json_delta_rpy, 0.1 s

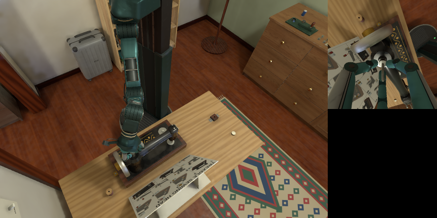R 482 386 269, -1 0 -100, -96 -28 1, 22, tips 0 -21 151, 16 9 150, -16 9 150. Base. Camera 650 681 1113, -44 -33 -84, -63 78 3

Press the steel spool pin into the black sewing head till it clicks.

{"arm": {"position": {"x": 0.0, "y": 0.0, "z": 10.1}, "grip": 0.31, "thumb": {"thumb_x": 0.0, "thumb_y": 2.2, "thumb_z": -0.4}, "index": {"index_x": -0.9, "index_y": -1.1, "index_z": -0.2}, "middle": {"middle_x": 1.7, "middle_y": 0.0, "middle_z": -0.2}}}
